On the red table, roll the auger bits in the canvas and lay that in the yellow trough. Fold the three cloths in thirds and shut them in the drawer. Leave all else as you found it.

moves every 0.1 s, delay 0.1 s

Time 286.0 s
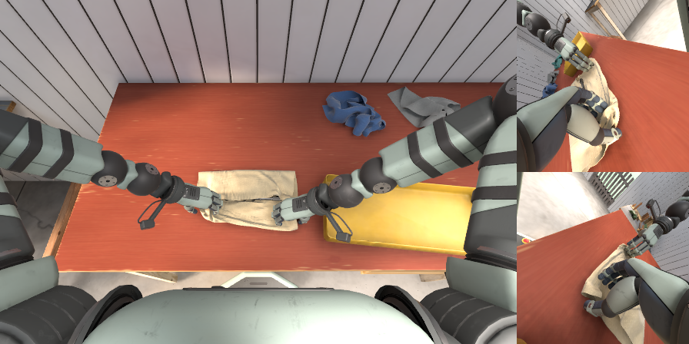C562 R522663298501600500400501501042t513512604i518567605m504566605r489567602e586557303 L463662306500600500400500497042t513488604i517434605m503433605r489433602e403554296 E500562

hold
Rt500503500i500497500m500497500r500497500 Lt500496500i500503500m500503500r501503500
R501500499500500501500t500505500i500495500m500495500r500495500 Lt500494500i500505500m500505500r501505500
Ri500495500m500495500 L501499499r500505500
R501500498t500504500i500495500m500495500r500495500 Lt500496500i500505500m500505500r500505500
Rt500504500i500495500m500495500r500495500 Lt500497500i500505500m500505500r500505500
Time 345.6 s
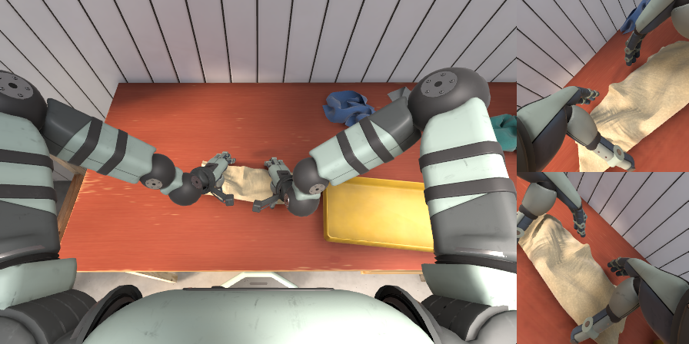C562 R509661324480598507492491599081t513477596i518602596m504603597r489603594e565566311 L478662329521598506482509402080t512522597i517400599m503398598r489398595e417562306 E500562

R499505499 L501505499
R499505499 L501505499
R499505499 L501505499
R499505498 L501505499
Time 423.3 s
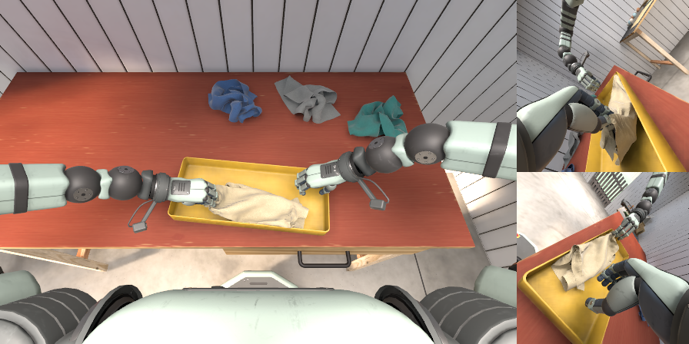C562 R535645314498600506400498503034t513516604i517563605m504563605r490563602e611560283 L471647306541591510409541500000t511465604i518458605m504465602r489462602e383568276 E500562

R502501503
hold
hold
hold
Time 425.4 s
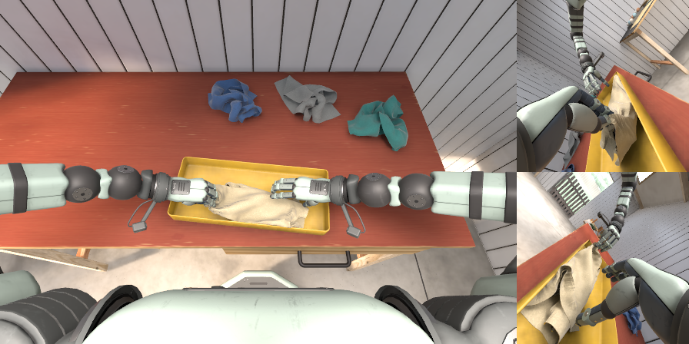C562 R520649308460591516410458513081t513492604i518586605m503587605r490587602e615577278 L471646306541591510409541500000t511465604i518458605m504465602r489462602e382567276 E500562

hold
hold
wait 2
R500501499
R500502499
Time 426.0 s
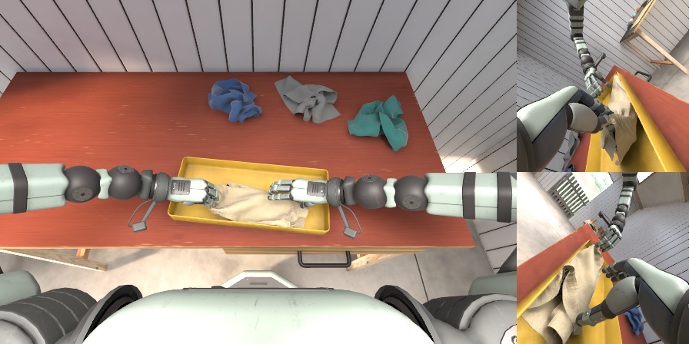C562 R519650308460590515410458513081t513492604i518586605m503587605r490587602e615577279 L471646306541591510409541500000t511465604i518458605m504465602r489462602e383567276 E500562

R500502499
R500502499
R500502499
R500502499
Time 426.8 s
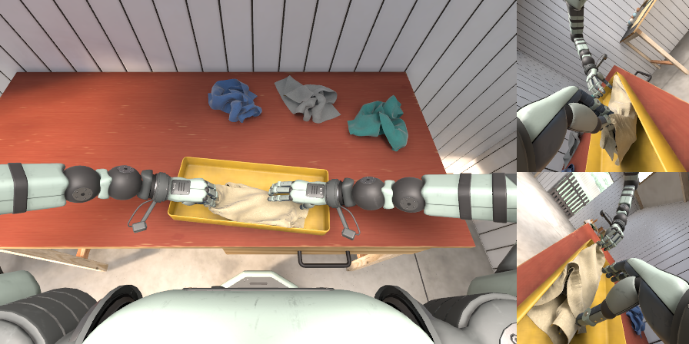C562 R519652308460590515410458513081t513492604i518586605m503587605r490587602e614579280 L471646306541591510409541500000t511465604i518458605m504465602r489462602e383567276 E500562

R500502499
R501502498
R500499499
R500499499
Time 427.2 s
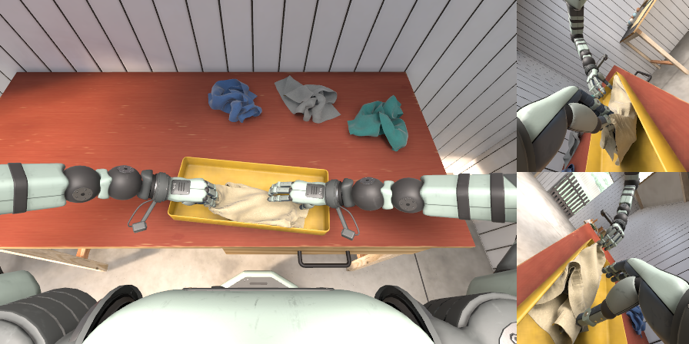C562 R519652308460590515410458513081t512493604i518586605m503587605r490587602e614579280 L471646306541591510409541500000t511465604i518458605m504465602r489462602e383567276 E500562

hold
hold
hold
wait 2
R502500499
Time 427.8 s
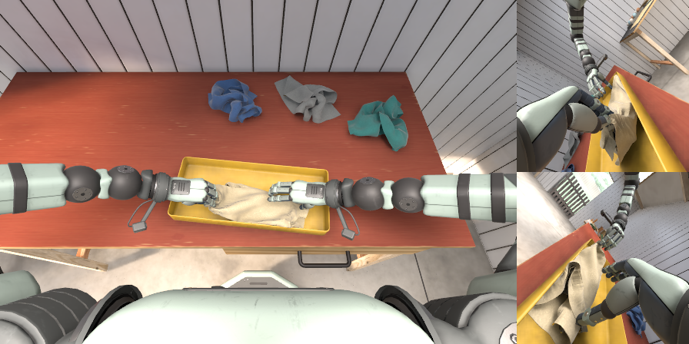C562 R519652308460590515410458513081t512492604i518586605m503587605r490587602e614579280 L471646306541591510409541500000t511465604i518458605m504465602r489462602e383567276 E500562

R502501499
R502501499
R501501498
R500501497
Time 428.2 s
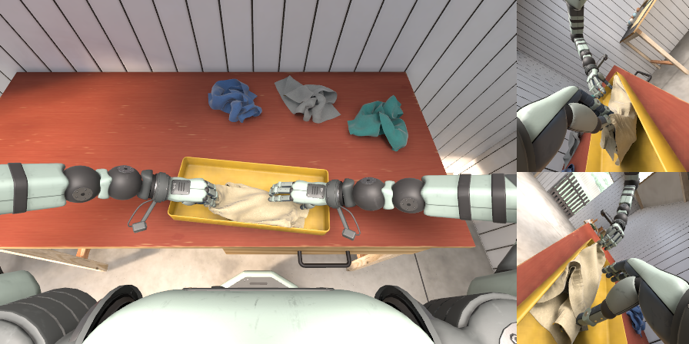C562 R520652308460590515410458513081t512493604i518586605m503587605r490587602e614579279 L471646306541591510409541500000t511465604i518458605m504465602r489462602e383567276 E500562

R500501495
R500501494
R500501494
R500501493t502498499
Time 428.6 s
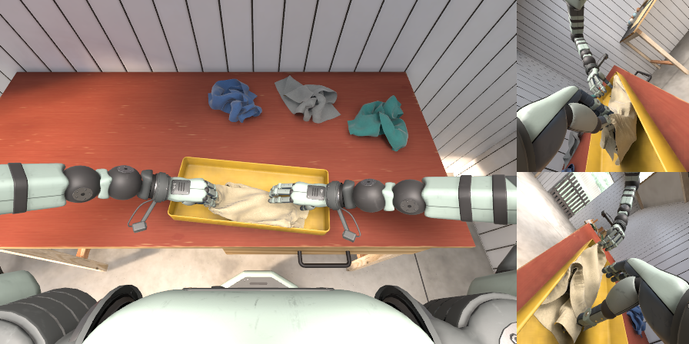C562 R519652307460590515410458513081t511493604i518586605m503587605r490587602e615579279 L471646306541591510409541500000t511465604i518458605m504465602r489462602e383567276 E500562

R500501493
R499500493t503499499
R499501493
R500501494t503501500
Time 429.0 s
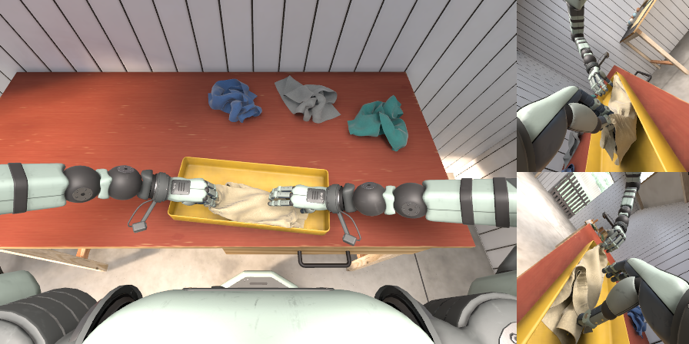C562 R519652305460591515410458513081t513493603i518586605m503587605r490587602e615579278 L471646306541591510409541500000t511465604i518458605m504465602r489462602e383567276 E500562

R500500494t502503501
R499500494t502504502
R499500494t502503501
R499500494t499499501
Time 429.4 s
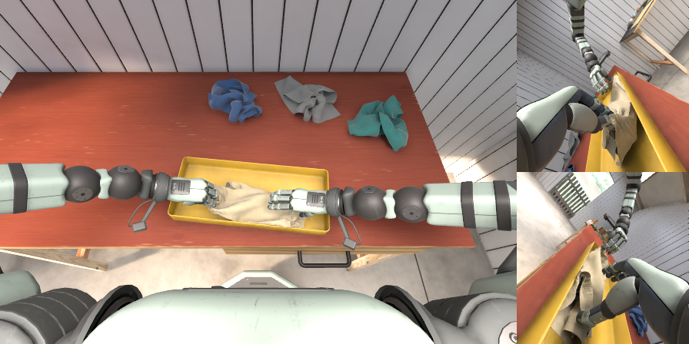C562 R519653302460591515410458513078t514496604i518586605m503587605r490587602e615579278 L471646306541591510409541500000t511465604i518458605m504465602r489462602e383567276 E500562

R500500495t498496500
R500500496
hold
R500499499
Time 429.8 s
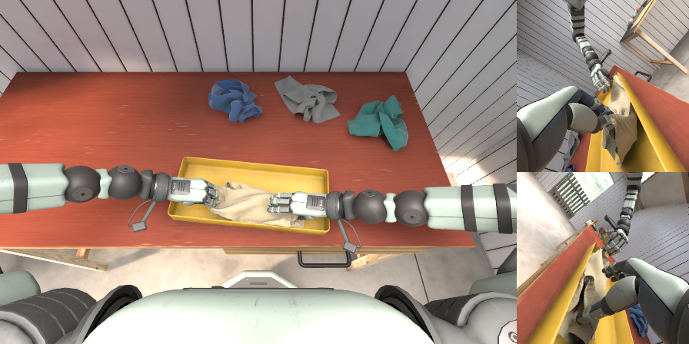C562 R519653301460590515410458513081t513493604i518586605m503587605r490587602e615580277 L471646306541591510409541500000t511465604i518458605m504465602r489462602e383567276 E500562

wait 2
R500498500
R501496501
R501494503
R502493504
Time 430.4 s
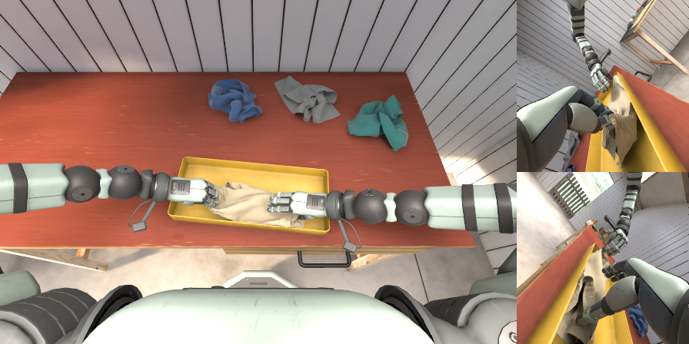C562 R519652302460590515410458513081t513492604i518586605m503587605r490587602e616579277 L471646306541591510409541500000t511465604i518458605m504465602r489462602e383567276 E500562

R501495506500499500500
R500496507
R499498508
R498500508
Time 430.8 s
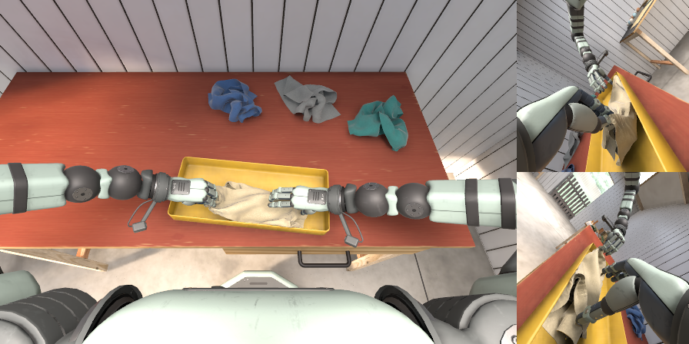C562 R519650305460590515410458512081t513492604i518586605m503587605r490587602e615577278 L471646306541591510409541500000t511465604i518458605m504465602r489462602e383567276 E500562

R496502505
R495503501
R496504499
R497503499
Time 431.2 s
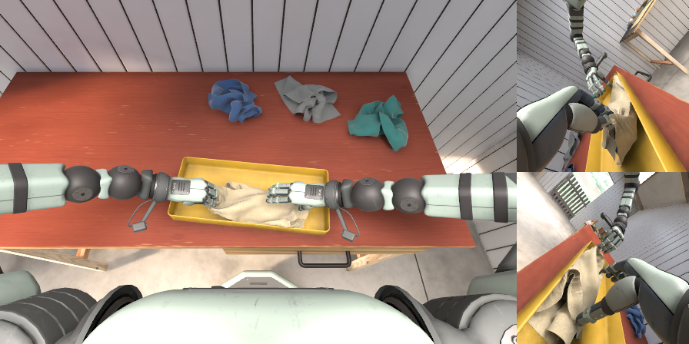C562 R517651307460590515410458512081t513492604i518586605m503587605r490587602e613578280 L471646306541591510409541500000t511465604i518458605m504465602r489462602e383567276 E500562

hold
hold
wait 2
R500501499
hold
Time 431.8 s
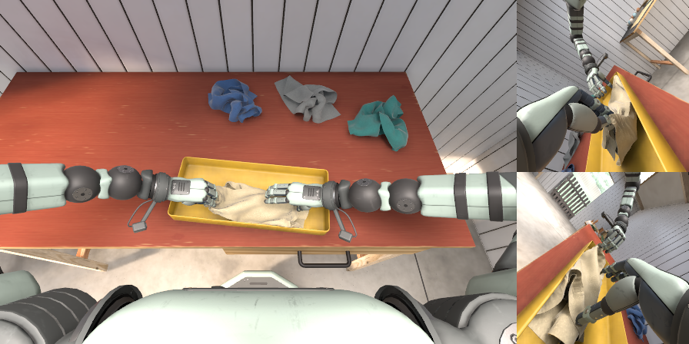C562 R517652307460590515410458512081t513492604i518586605m503587605r490587602e613579281 L471646306541591510409541500000t511465604i518458605m504465602r489462602e383567276 E500562

R500502499
R501502499
R501502499
hold
R500502499t500499500
hold
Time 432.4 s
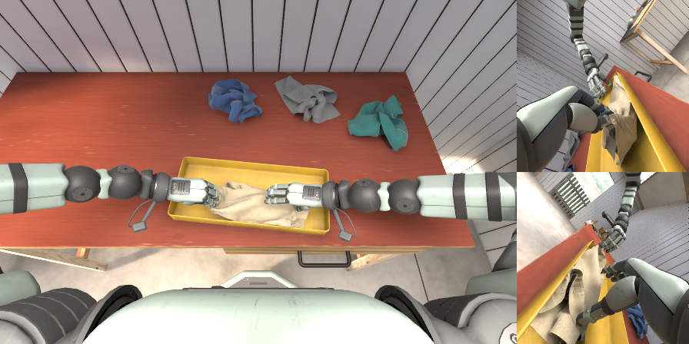C562 R517652307460591515410458512081t512493604i518586605m503587605r490587602e613579281 L471646306541591510409541500000t511465604i518458605m504465602r489462602e383567276 E500562

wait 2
Rt501499500
R501502498
R500501496
R500501495
R500501495
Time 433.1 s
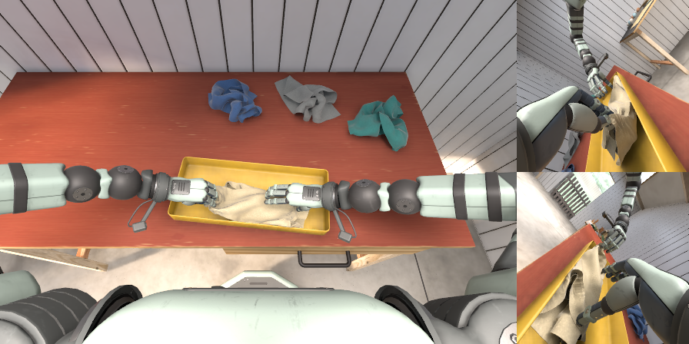C562 R517652306460591515410459512081t512493604i518586605m503587605r490587602e613579281 L471646306541591510409541500000t511465604i518458605m504465602r489462602e383567276 E500562

R500502495t502498500
R500501495
R500501494
R500501495
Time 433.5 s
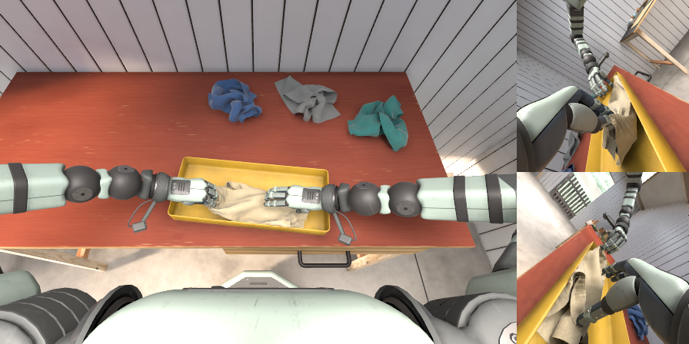C562 R517652305460591515410459512081t512492604i518586605m503587605r490587602e613579281 L471646306541591510409541500000t511465604i518458605m504465602r489462602e383567276 E500562

R500501495
R500501495t503499500
R500501495
R500500495t501500500
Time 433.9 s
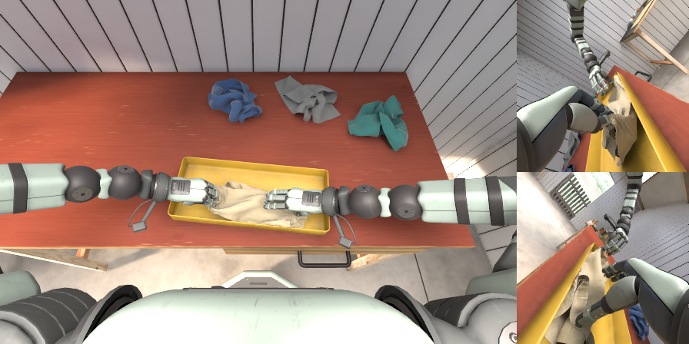C562 R516653303460591515410458512081t514491604i518586605m503587605r490587602e613580280 L471646306541591510409541500000t511465604i518458605m504465602r489462602e383567276 E500562

R500500495t499501500
R500501495
R500502495
R499502496t499500500
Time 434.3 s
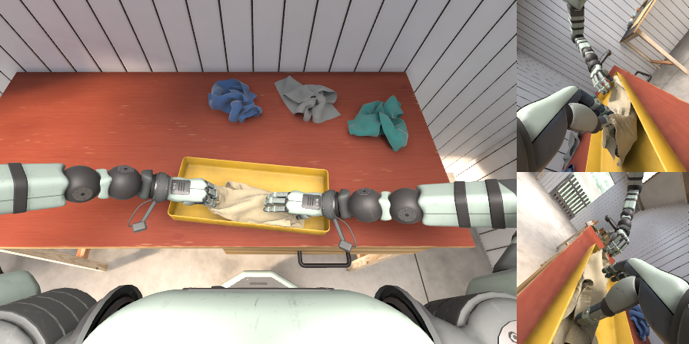C562 R516653301460590515410458512081t513492604i518586605m503587605r490587602e614580280 L471646306541591510409541500000t511465604i518458605m504465602r489462602e383567276 E500562

R499502496
R499502495
R500501495
R500501496
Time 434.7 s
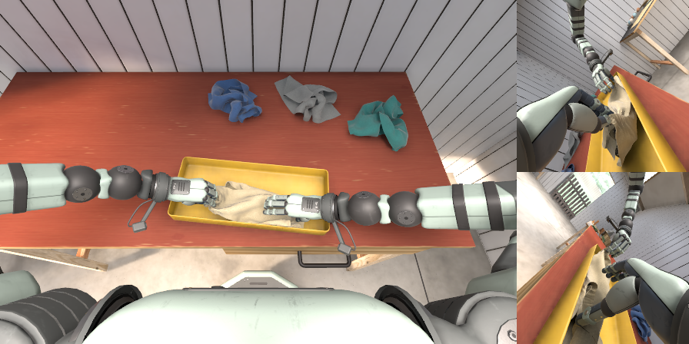C562 R516654300460590515410458512081t513492604i518586605m503587605r490587602e614581280 L471646306541591510409541500000t511465604i518458605m504465602r489462602e383567276 E500562

R500501497
R500500498
hold
hold
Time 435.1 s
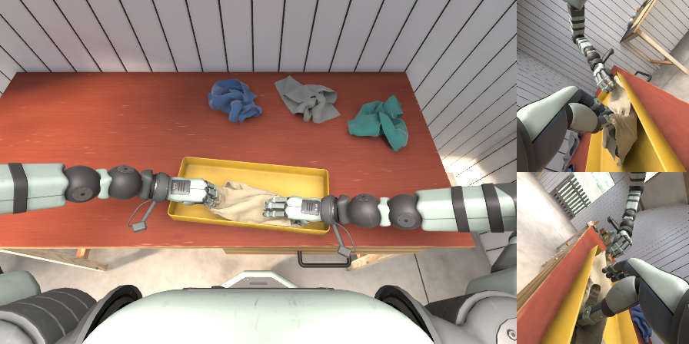C562 R516655299460590515410458512081t513492604i518586605m503587605r490587602e614581280 L471646306541591510409541500000t511465604i518458605m504465602r489462602e383567276 E500562

R503493499t500504500i500498500m500498500r500499500
R507487500500500499500t500507500i500494500m500495500r500495500
R511484504500499496500t500510500i500492500m500492500r500492500
R513485508499498492500t500511500i500490500m500490500r500490500
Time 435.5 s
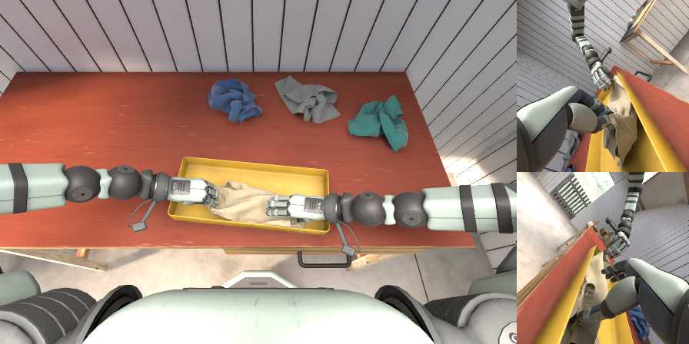C562 R519651300462591515409460512070t513499604i518580605m503582605r490582602e616577277 L471646306541591510409541500000t511465604i518458605m504465602r489462602e383567276 E500562

R512490511498498490500t500511500i500490500m500489500r500489500
R510495513498498489500t500511500i500489500m500489500r500489500
R509498513499497488500t500506500i500489500m500488500r500489500
R509499512499497488500t500505500i500495500m500495500r500495500
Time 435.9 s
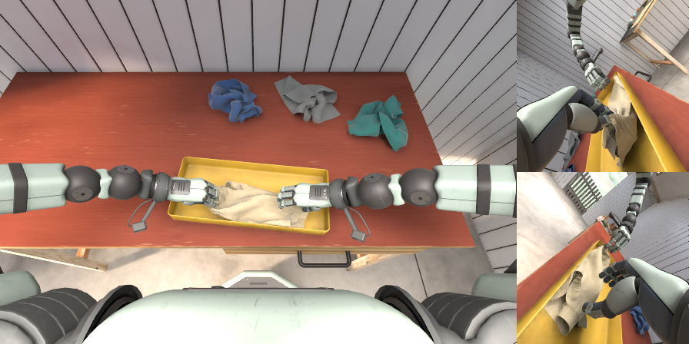C562 R523648305476596511404475509045t513511604i517568605m503569605r490569602e614570280 L471646306541591510409541500000t511465604i518458605m504465602r489462602e383567276 E500562

R509499512498497488500t500504500i500496500m500495500r500495500
R509498512498498489500
R508498512499498489500t500508499i500494499m500496499
R507499510499498490500t499500500i500499500m500499500
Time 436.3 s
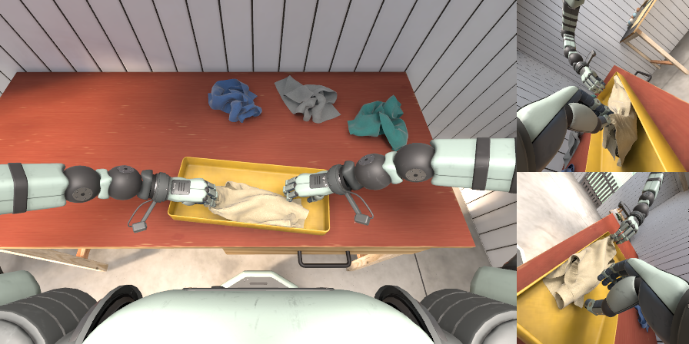C562 R528648310492599508401491507036t513515604i517563605m503564605r490564602e610563285 L471646306541591510409541500000t511465604i518458605m504465602r489462602e383567276 E500562

R505499507499498492500t500505500i500497500m500498500
R504499505499499495500t500498500i500502500m500501500
R502500502500499497500
Rt500497500i500502500m500501500
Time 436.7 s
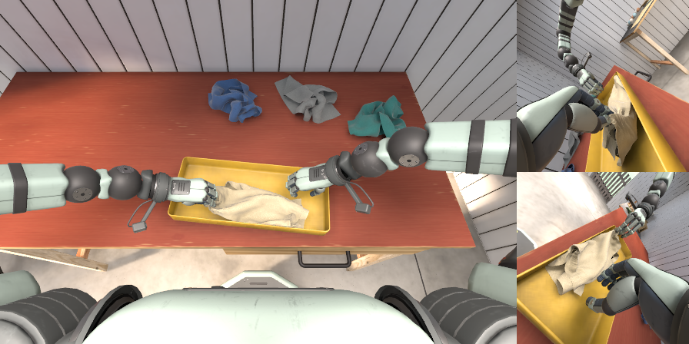C562 R530648313500600507400500505034t513517604i517563605m503563605r490564602e607560288 L471646306541591510409541500000t511465604i518458605m504465602r489462602e383567276 E500562

hold
R501499499
R500499499500500501500t500501500i500499500m500499500r500498500
R500501499500501502500t500505500i500495500m500495500r500494500
R501503500499503503500
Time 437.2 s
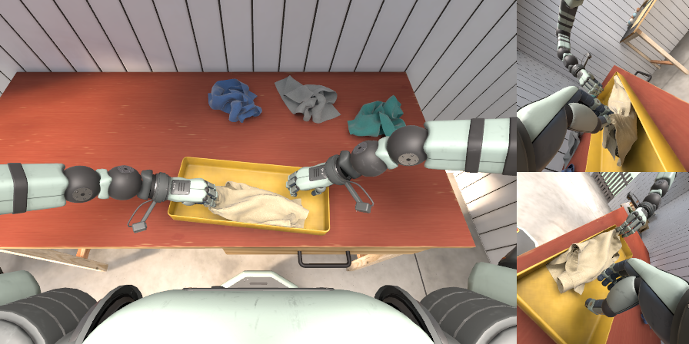C562 R530648313500600507400499504035t513515604i517563605m503563605r490563602e607560288 L471646306541591510409541500000t511465604i518458605m504465602r489462602e383567276 E500562

R501504500499504504500i500496500m500495500
R501505500499505505500t500503500m500499500
R501505500499506506500t501515496i500492498m500496499
R501505500498506506500t500501500i500499500m500499500
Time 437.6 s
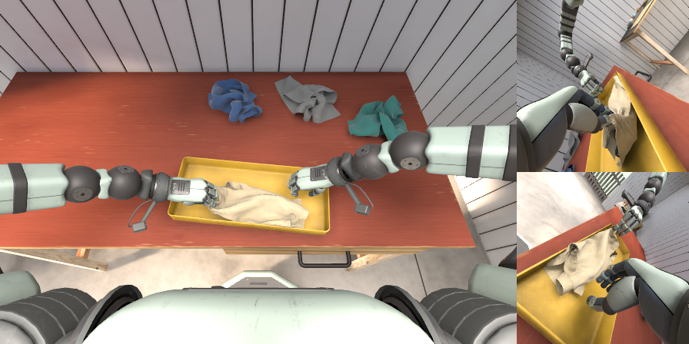C562 R530650313494600506401493511025t513521604i517558605m504558605r490558602e609564286 L471646306541591510409541500000t511465604i518458605m504465602r489462602e383567276 E500562

R501505499498505506500t501508498i500495499m500497499
R501506499498505506500t499493502i500503501m500501501
R501506500499506506500
R501506500499506505500
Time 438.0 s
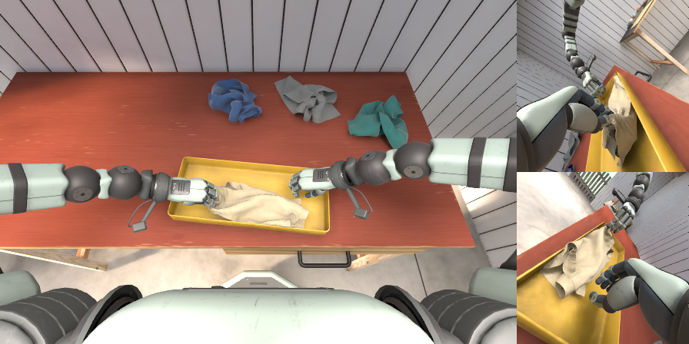C562 R530652313486599504403485519018t513525603i517555605m504557605r490558602e612568283 L471646306541591510409541500000t511465604i518458605m504465602r489462602e383567276 E500562

R501505500499506505500
R501505500499506506500
R500505500499506506500
R501506500499505506500
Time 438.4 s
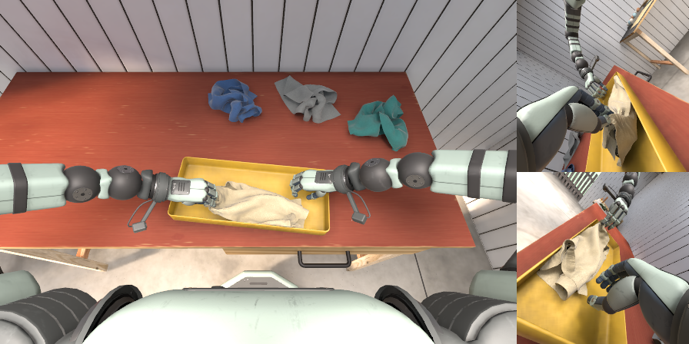C562 R530655314478598504406478527024t512521604i517557605m504557606r490558602e614572281 L471646306541591510409541500000t511465604i518458605m504465602r489462602e383567276 E500562

R501508500498505506500
R500510500499505506500
R497512499e499515500
R495513499500502501500e496513504
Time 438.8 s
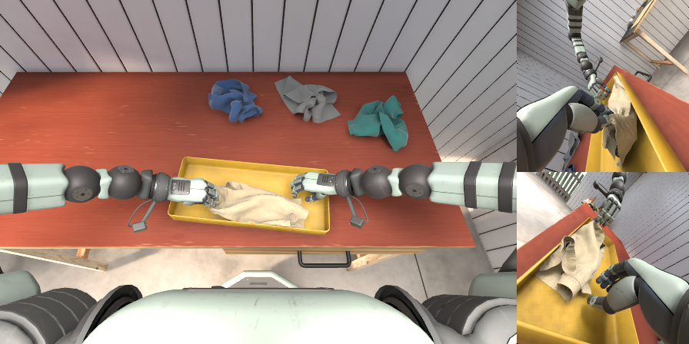C562 R530658314471595504411471534024t512521604i517557605m504557606r490558602e614577280 L471646306541591510409541500000t511465604i518458605m504465602r489462602e382567276 E500562

R493509499
R493503500500500500500
R495500500
hold
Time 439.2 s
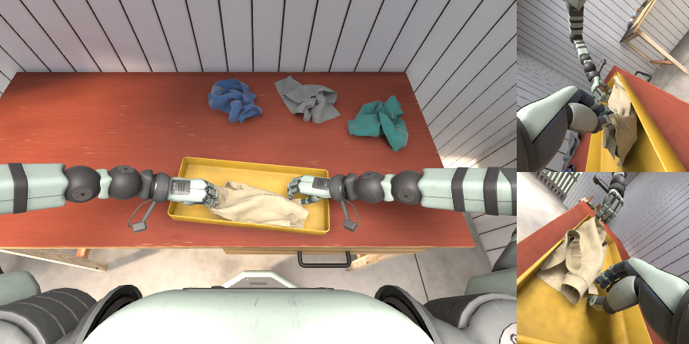C562 R527661314470595504411471535024t512521604i517557605m504557606r490558602e612579282 L471646306541591510409541500000t511465604i518458605m504465602r489462602e383567276 E500562

hold
hold
Rt500504500i500497500m500496500r500496500
R500500499t500506500i500496500m500494500r500494500
Ri500496500
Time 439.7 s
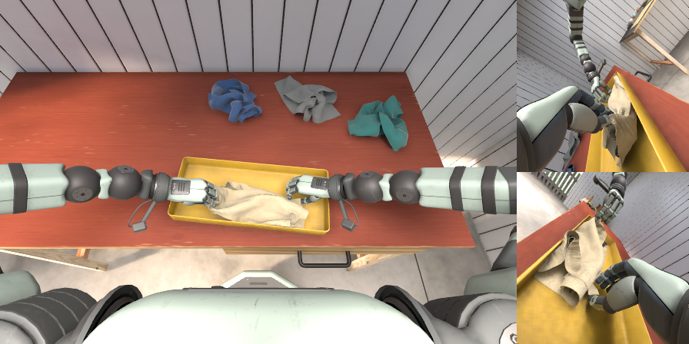C562 R527662314470595504411471535019t512524604i517555605m504554606r490555602e612579282 L471646306541591510409541500000t511465604i518458605m504465602r489462602e383567276 E500562

Rt500505500i500495500m500494500r500494500
Rt500504500i500495500m500494500r500494500
Rt500504500i500495500m500494500r500494500
Rt500504500i500495500m500494499r500494500
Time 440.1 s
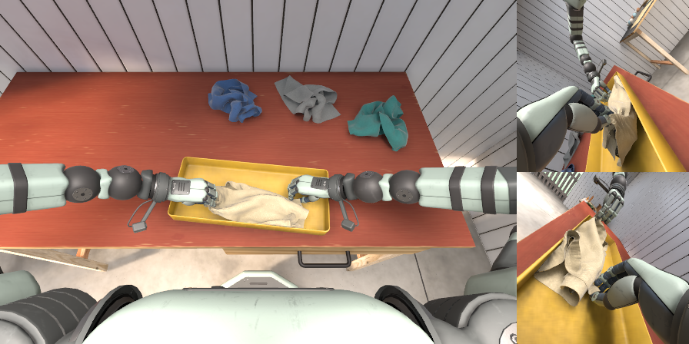C562 R527662314471595504411471535006t512529605i517549605m504547606r490547603e612579282 L471646306541591510409541500000t511465604i518458605m504465602r489462602e383567276 E500562

Rt500505500i500495500m500494499r500494500
Rt500505500i500495500m500494500r500494500
Rt500505500i500495500r500494499
Rt500505500i500495499m500496500r500495499
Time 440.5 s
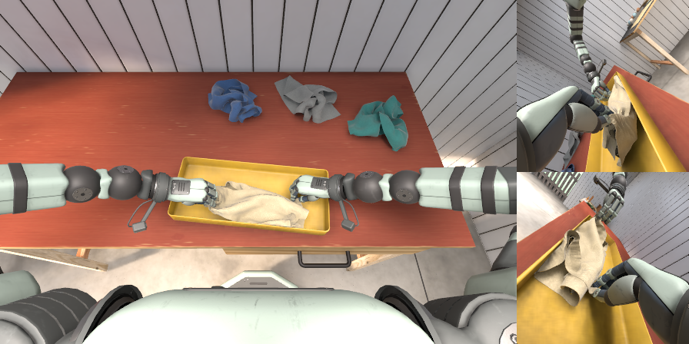C562 R527662314471595504411471535000t512533605i518545606m503541606r490541603e612579282 L471646306541591510409541500000t511465604i518458605m504465602r489462602e383567276 E500562

Rt500506500i500494499
Rt500507499i500494498
Rt502518493i499490496m500494497
Rt504535483i497480490m501489494
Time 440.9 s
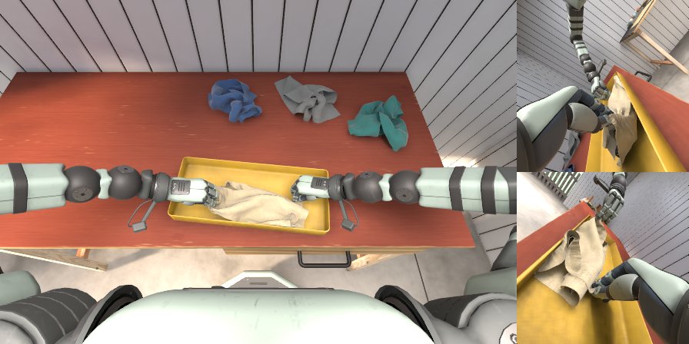C562 R527662314470595504411471535000t512535606i518541605m503540606r490538602e612579282 L471646306541591510409541500000t511465604i518458605m504465602r489462602e383567276 E500562

Rt507544472i496475485m502486491
R500500499
R499500499
hold
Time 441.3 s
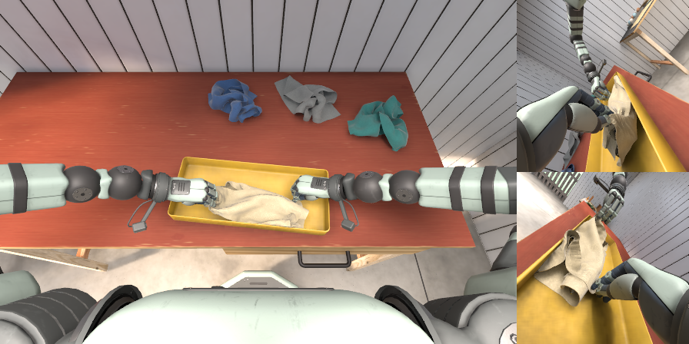C562 R527662314471595504411471535000t511540604i519541605m503538605r490538602e612579282 L471646306541591510409541500000t511465604i518458605m504465602r489462602e383567276 E500562

R499500499
hold
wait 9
R500497500
R500494501
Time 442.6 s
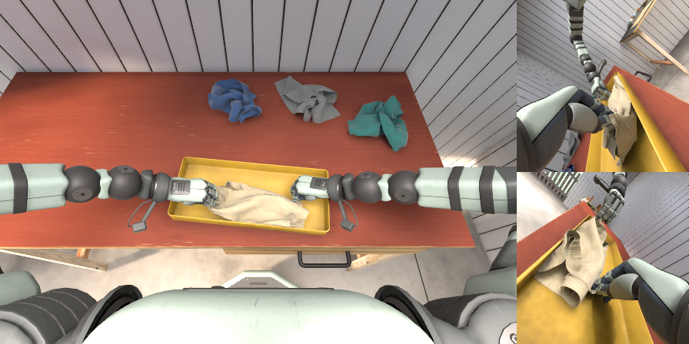C562 R526662314471595504411471535000t511540604i519541605m503538605r490538602e612579283 L471646306541591510409541500000t511465604i518458605m504465602r489462602e383567276 E500562

R500491502
R500489503
R500488502
R500488501
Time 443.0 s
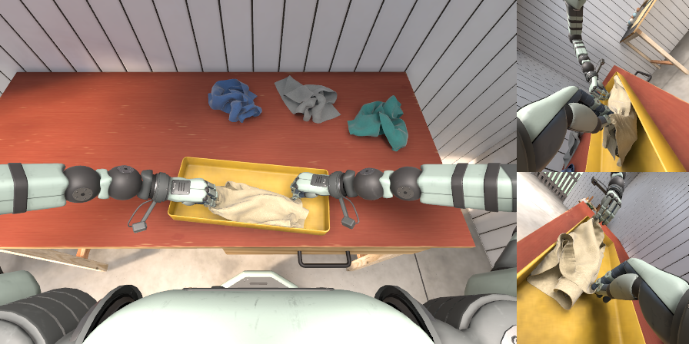C562 R526658316471595504411471535000t511540604i519541605m503538605r490538602e613576282 L471646306541591510409541500000t511465604i518458605m504465602r489462602e383567276 E500562

R500488500
R500488499
R500488498
R500488498
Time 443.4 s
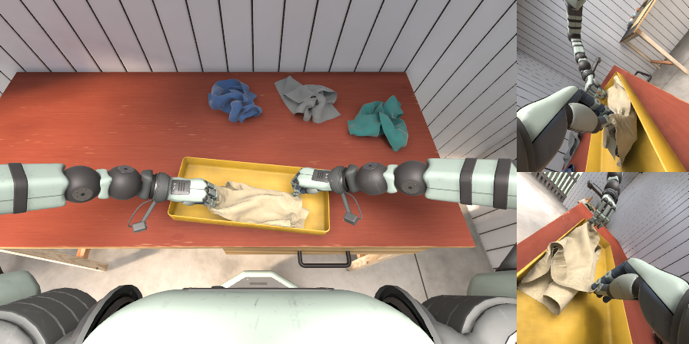C562 R526654316471595504411471535000t511540604i519541605m503538605r490538602e614574281 L471646306541591510409541500000t511465604i518458605m504465602r489462602e383567276 E500562

R500488498
R501490498
R500492498
R500494499
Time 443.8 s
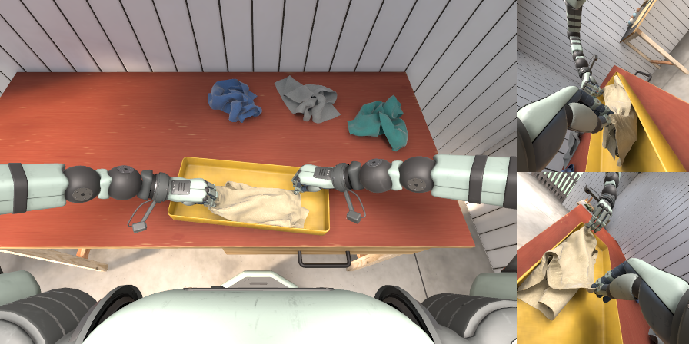C562 R526649315470595504411471535000t511540604i519541605m503538605r490538602e615572279 L471646306541591510409541500000t511465604i518458605m504465602r489462602e383567276 E500562

hold
hold
hold
R500496496 L500499498
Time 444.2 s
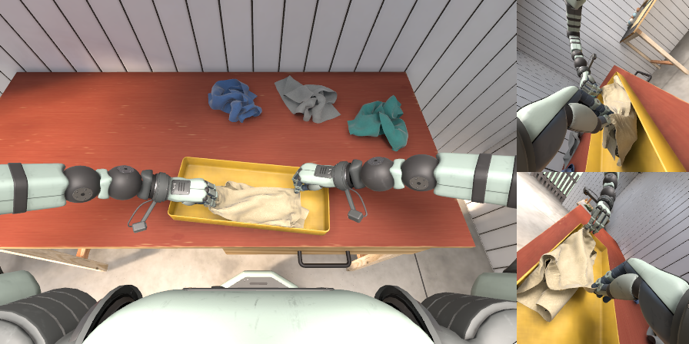C562 R526648316470595504411471535000t511540604i519541605m503538605r490538602e615571279 L471646306541591510409541500000t511465604i518458605m504465602r489462602e383567276 E500562

R501491494499499500500 L499499498499500500500
R501487491499498500500 L499498497
R501484490499497499500 L499498496499500500500
R500482488499496499500 L499499495498500500500
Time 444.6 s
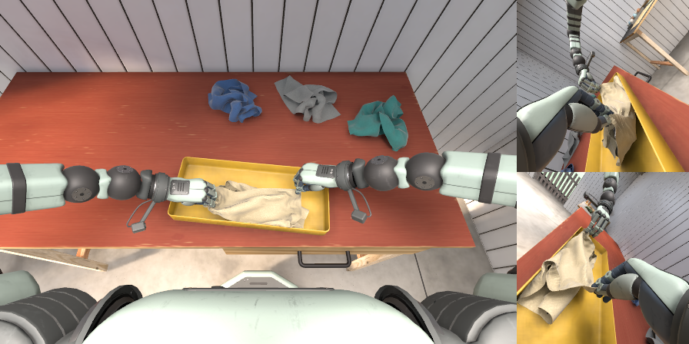C562 R526644312471596502410472533000t511540604i519541605m503538605r490538602e616569277 L470646305541591509409541500000t511465604i518458605m504465602r489462602e382567275 E500562

R500482488498496499500 L498499496
R501484487498497500500 L498499496498500500500
R501484486498497500500 L499499496
R501487484497496500500 L500500495499500500500
